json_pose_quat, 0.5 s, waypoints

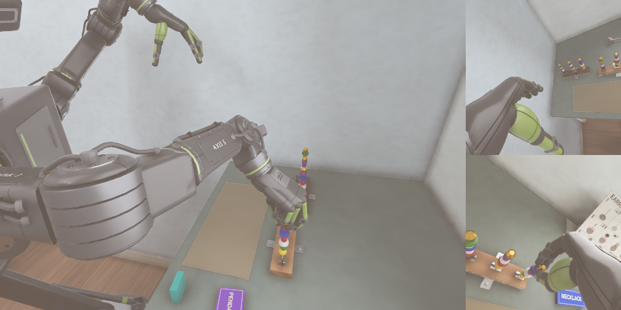R 595 -222 139, -1 0 -100, 79 -61 0, 6, tips 15 36 124, 23 56 124, 6 58 125, -10 43 56, -22 42 51. L 425 141 438, 0 0 -100, -100 0 0, 96, tips 15 12 123, 21 -106 124, 4 -106 125, -13 -107 122, -28 -104 102. Base. Camera 393 -632 544, 19 86 -47, 97 -24 -4
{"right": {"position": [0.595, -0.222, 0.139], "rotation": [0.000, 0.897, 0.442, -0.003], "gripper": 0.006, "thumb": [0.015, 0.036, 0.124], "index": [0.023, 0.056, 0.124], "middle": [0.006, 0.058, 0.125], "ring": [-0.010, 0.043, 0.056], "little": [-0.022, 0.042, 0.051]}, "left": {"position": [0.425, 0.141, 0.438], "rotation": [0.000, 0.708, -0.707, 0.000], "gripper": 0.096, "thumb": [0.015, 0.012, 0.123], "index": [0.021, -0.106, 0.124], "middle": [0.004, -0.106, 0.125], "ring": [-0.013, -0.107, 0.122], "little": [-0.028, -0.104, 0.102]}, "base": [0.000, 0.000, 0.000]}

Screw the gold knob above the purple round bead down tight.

{"right": {"position": [0.596, -0.221, 0.140], "rotation": [-0.001, 0.923, 0.385, -0.004], "gripper": 0.000, "thumb": [0.020, 0.056, 0.115], "index": [0.022, 0.047, 0.121], "middle": [0.005, 0.046, 0.118], "ring": [-0.010, 0.042, 0.056], "little": [-0.021, 0.041, 0.051]}, "left": {"position": [0.426, 0.141, 0.438], "rotation": [0.001, 0.708, -0.707, 0.000]}}
